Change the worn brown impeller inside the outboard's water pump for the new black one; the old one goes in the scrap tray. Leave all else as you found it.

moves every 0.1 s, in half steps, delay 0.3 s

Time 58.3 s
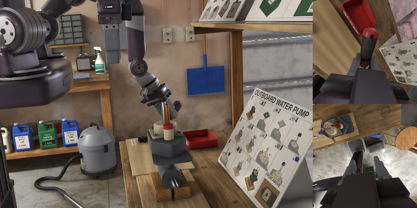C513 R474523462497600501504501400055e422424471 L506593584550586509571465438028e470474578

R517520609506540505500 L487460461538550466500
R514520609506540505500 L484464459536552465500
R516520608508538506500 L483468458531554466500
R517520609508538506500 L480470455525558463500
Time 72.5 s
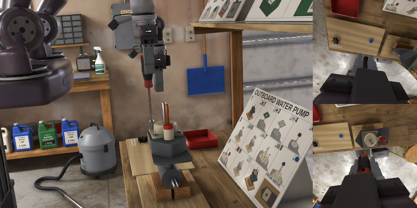C513 R490539516500600500534500406033e447433490 L495566578500600500515500401019e460449573

R497500500502382501500
R496500499502382501500
R496500499502382501500
R497500500502382501500
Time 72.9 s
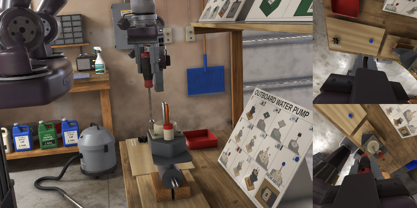C513 R490539516500600500594500465033e447433490 L495566578500600500515500401019e460449573

R497500500500380503500
R497500500502384501500
R496500499502384501500
R497500497500382500500
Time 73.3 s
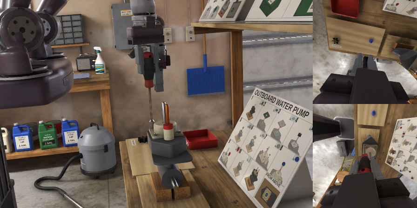C513 R490539516500600500587500549033e447433490 L495566578500600500515500401019e460449573

R497500497500380500500
R498500499500388500500
R498500499500430500500
hold
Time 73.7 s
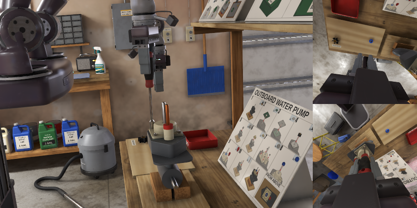C513 R490539516500600500521500598033e447433490 L495566578500600500515500401019e460449573

R498500499500496500500
hold
hold
R498500499500502500515
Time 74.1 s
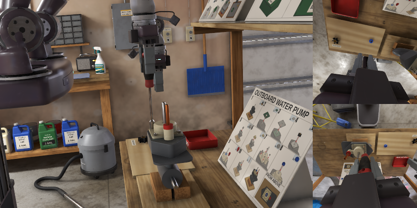C513 R490539516500600500468500595033e447433490 L495566578500600500515500401019e460449573

hold
hold
hold
R497498497500508500500
